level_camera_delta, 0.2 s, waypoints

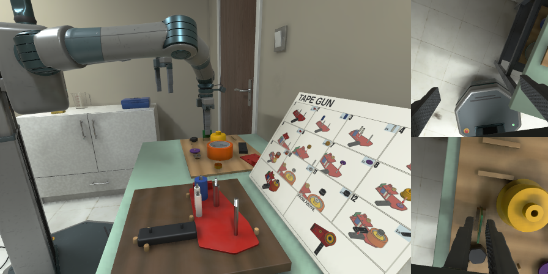R -1 280 987, 0 100 0, 20 0 -98, 20. L -227 94 1189, 0 100 0, 60 0 -80, 128. Base. Camera 334, -1 30 95, 100 3 0

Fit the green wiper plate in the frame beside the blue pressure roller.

R500502500500500499480 L500500501500500500500 B500500500
